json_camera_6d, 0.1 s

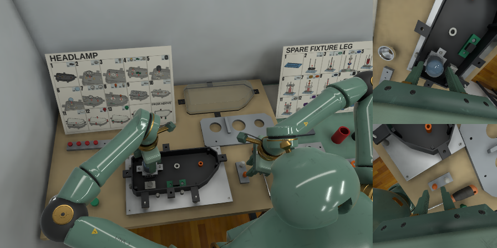R 209 145 908, -21 53 82, 15 -81 57, 30. L -122 123 910, -5 57 82, 40 76 -51, 56. Base. Camera 902, 4 -57 -82
{"right": {"position": [0.209, 0.145, 0.908], "rotation": [-0.965, -0.244, -0.094, 0.150, -0.811, 0.565], "gripper": 0.030}, "left": {"position": [-0.122, 0.123, 0.910], "rotation": [0.915, -0.301, 0.267, 0.399, 0.762, -0.510], "gripper": 0.056}, "base": [0.000, 0.000, 0.000]}

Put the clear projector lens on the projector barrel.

{"right": {"position": [0.209, 0.145, 0.908], "rotation": [-0.965, -0.244, -0.094, 0.150, -0.811, 0.565], "gripper": 0.030}, "left": {"position": [-0.121, 0.119, 0.906], "rotation": [0.916, -0.300, 0.267, 0.399, 0.758, -0.515], "gripper": 0.052}, "base": [0.000, 0.000, 0.000]}
